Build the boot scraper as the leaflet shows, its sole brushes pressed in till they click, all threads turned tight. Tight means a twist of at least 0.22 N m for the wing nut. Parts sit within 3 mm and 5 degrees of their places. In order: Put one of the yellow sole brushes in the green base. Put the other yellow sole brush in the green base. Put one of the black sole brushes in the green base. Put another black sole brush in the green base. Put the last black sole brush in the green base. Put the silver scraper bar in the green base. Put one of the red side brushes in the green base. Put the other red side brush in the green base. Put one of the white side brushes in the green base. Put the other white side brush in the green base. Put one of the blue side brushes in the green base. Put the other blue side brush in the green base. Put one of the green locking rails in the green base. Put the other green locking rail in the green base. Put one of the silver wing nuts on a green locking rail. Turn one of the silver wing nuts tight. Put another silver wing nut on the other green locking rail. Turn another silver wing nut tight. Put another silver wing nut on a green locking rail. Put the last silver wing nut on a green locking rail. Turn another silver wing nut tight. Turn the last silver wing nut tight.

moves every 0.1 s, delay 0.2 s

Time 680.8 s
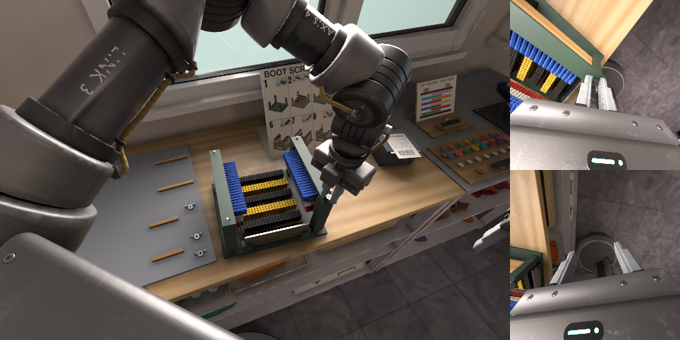C549 R608600290500600500567500426068e646511247 L545611332500600500558500419014e491507334

L500499500500528500500e498500501
L500499500500515500500
L500499500500506500506
hold
hold
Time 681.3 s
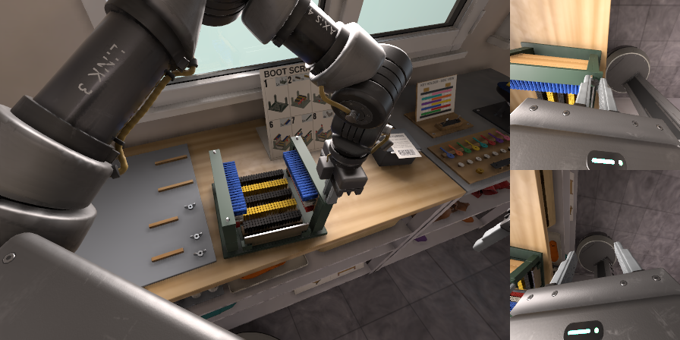C549 R608600290500600500567500426068e646511246 L545611332500600500512500401015e492506332

hold
hold
L500499500500502499527
hold
hold
hold
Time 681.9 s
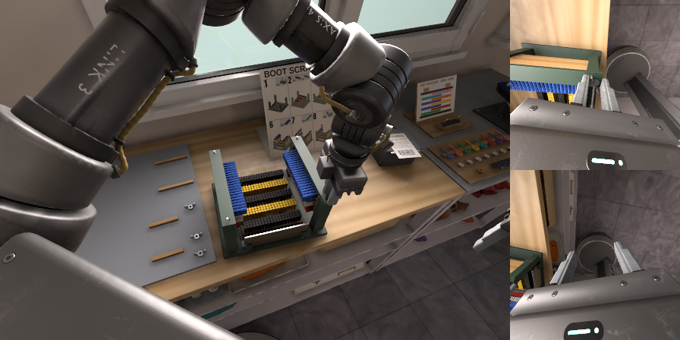C549 R608600290500600500567500426068e646511247 L545611332500600500511500401029e492505333

hold
hold
L498487500500498500500
L494475501500494500491
L483474504500482500500
L470484506500468500500
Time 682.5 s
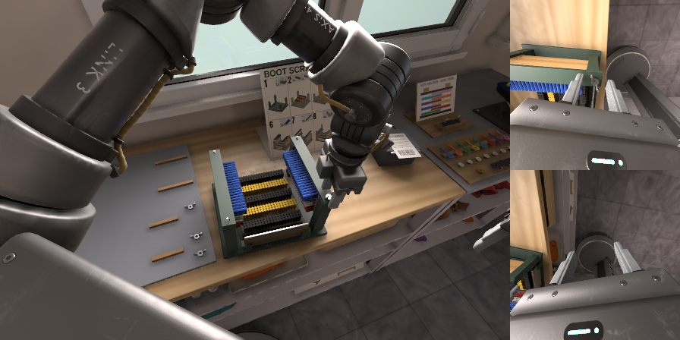C549 R608600290500600500567500426068e646511246 L545609332500600500511500401042e491504332

L459492508500456500500
L454498509499451501500e458499518
L452500510499449501500e457501517
L453500509500448500500e455502515
L452500508500447500500e454503513
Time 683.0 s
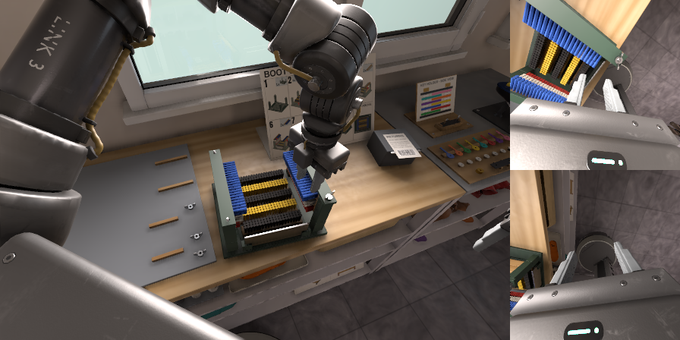C549 R608599290500600500567500426068e646511246 L529601335500600500565500424033e474500339

L453500509500448501500e454503510
L452500510500448501500e454503507
L453500509500449500500e454503504
L453500509500448500500e453503502
L454500508499448500500e454505499
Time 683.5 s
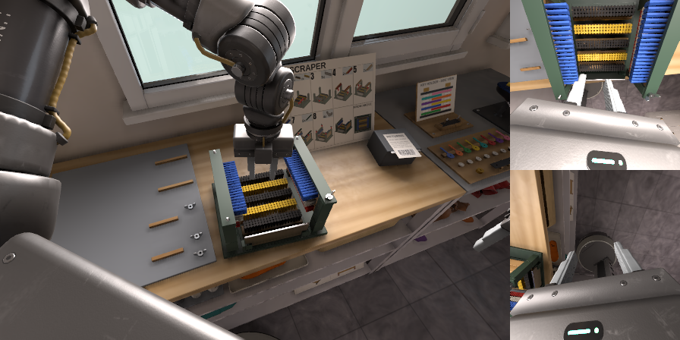C549 R608599290500600500567500426068e646511246 L504601340500600500600500509033e449501345

L453501509499449501500
L453503509500449501500
L456511509500451501500e454522500
L459520508500454500500
L461532508500457500500
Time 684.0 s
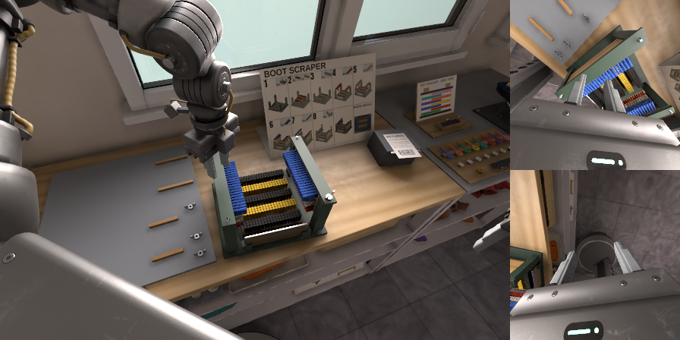C549 R608599290500600500567500426068e646511247 L479602345500600500551500586033e423504344

L463542507500460501500
L469548506500466501500e474546504
L475549505500472500500e478545502
L482547503500481500500e486539502
L490541502501490500500e494535503
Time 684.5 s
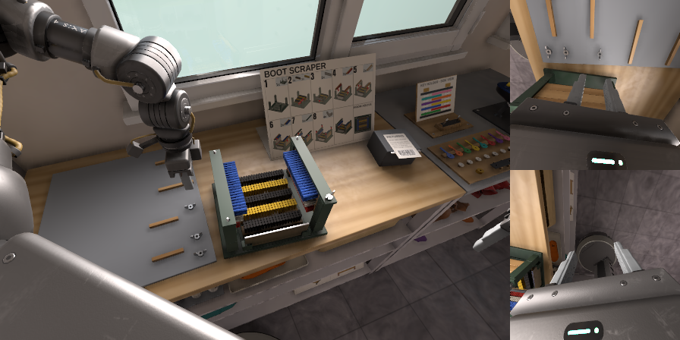C549 R608600290500600500567500426068e646511247 L459620348500600500479500598033e405523345

L497529500501496500500e498527503
L500519499
L501508500
hold
hold
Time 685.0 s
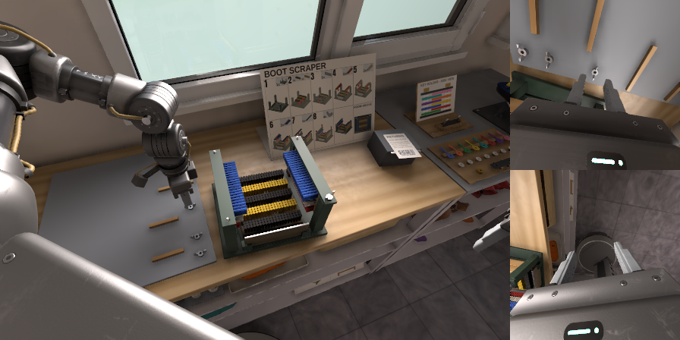C549 R608600290500600500567500426068e646511246 L454638349500600500460500592033e401539346

L500500500
hold
L500502500
L500505500500499500500
L500510500
L500515500500498500500
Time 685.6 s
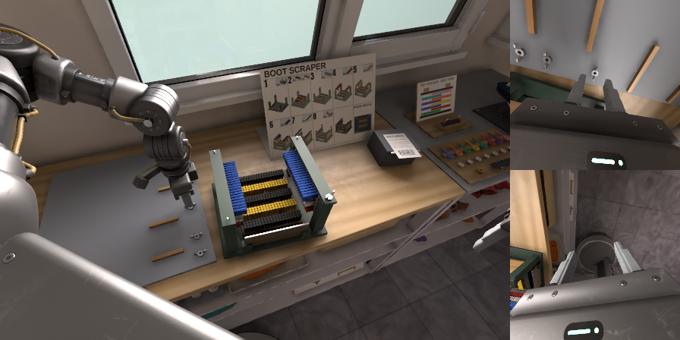C549 R608599290500600500567500426068e646511247 L454640349500600500460500592033e401540346

L500519500
L500520500
L500515500
L500509500
L500504500
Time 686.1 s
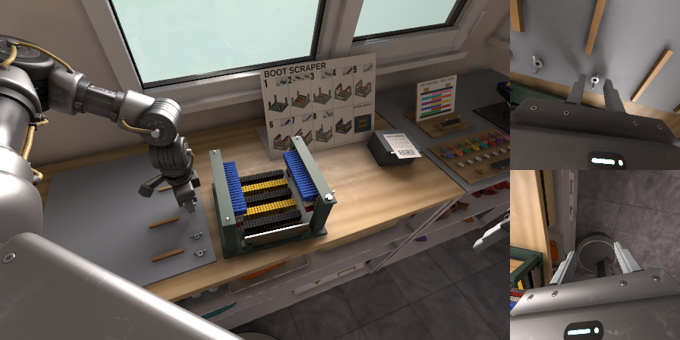C549 R608599290500600500567500426068e646511246 L454648349500600500458500591033e403545347

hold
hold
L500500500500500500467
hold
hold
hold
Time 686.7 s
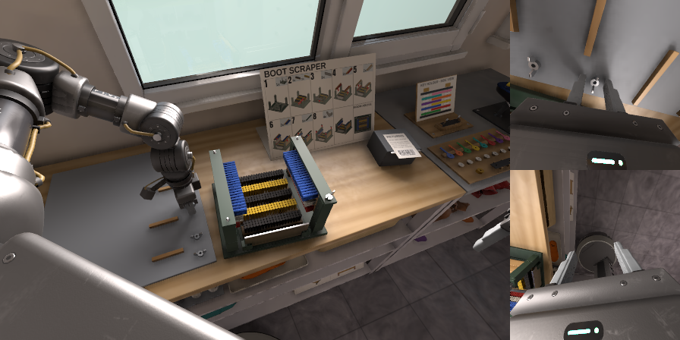C549 R608599290500600500567500426068e646511247 L454650349500600500458500591033e403547347

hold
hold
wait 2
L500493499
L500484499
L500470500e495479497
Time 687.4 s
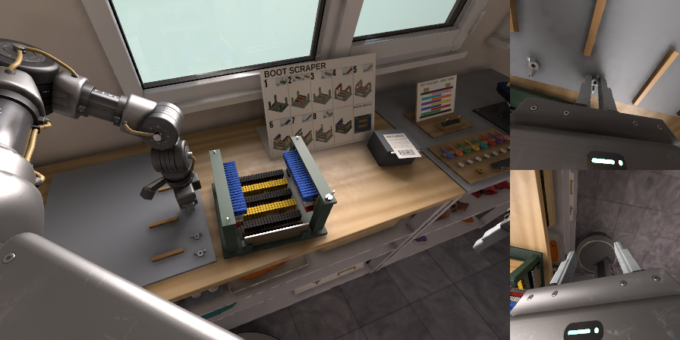C549 R608599290500600500567500426068e646511247 L454650349500600500458500591014e403547347

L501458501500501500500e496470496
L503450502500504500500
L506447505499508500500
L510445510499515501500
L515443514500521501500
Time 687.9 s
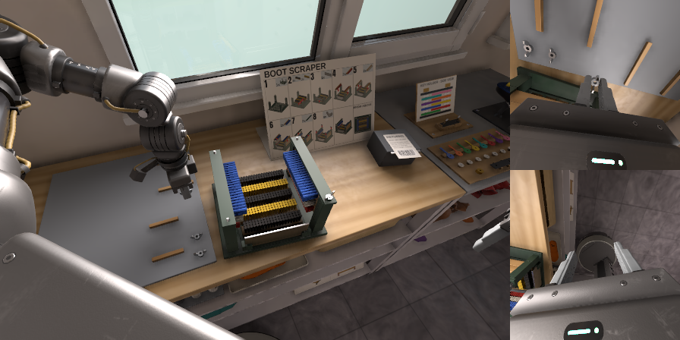C549 R608600291500600500567500426068e646511247 L455630350501600501462500592014e401536346

L519443517500526500500e517455495
L521449519500529500500e522455495
L526467523500536500500e529470501
L529488527500541500500e534486508
L528503527500539500500e533497511
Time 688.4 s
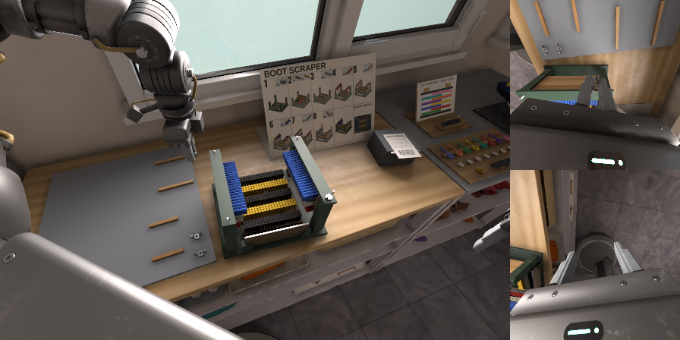C549 R608599291500600500567500426068e646511247 L464602358500600500505500600014e406515343

L523509522501532500500
L513513512501519500500
L504513504501507499500
L500509500
hold
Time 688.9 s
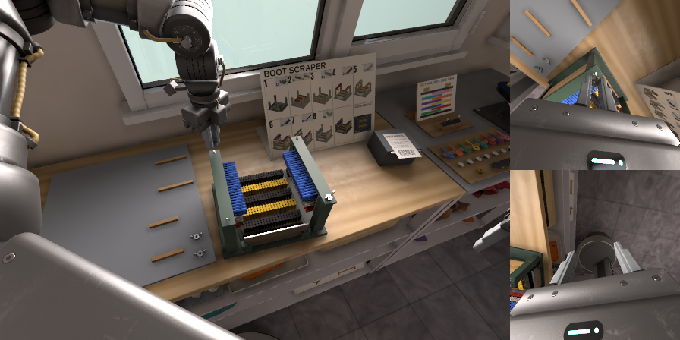C549 R608600290500600500567500426068e646511246 L475605368500600500555500583014e421513347

hold
hold
hold
hold
hold
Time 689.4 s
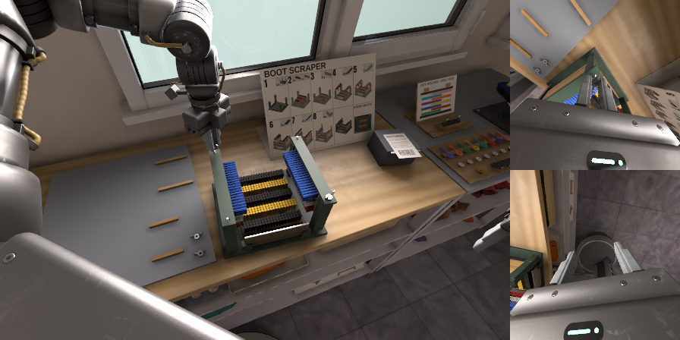C549 R608600290500600500567500426068e646511246 L475606369501600500555499583014e421515348

L499502500
L500504500
L500505500
L500506500
L500506500
